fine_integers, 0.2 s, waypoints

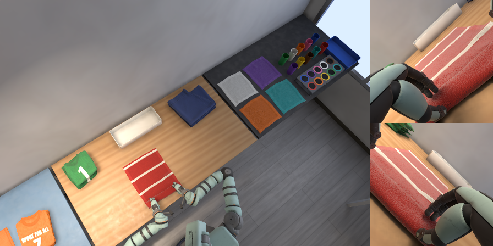R 538 -89 815, 24 10 -97, 97 0 24, 24, tips 13 21 104, 18 58 105, 3 58 105. L 550 77 818, 24 -11 -96, -97 6 -25, 25, tips 12 -21 105, 18 -58 105, 3 -58 106. Base. Camera 329 121 2662, 28 -28 -92, -62 -79 5
53820,-8950,81455,21208,21469,3678,2448,1267,2092,10414,1779,5764,10516,337,5836,10506,54956,7668,81756,-20598,22092,-3773,2473,1250,-2082,10457,1783,-5782,10540,334,-5849,10553,0,0,0

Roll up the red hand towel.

53857,-9001,80836,21209,21466,3679,2416,1273,2117,10429,1776,5687,10532,340,5809,10507,54984,7711,81073,-20601,22097,-3772,2499,1263,-2059,10481,1780,-5803,10544,338,-5845,10556,-1,-2,0
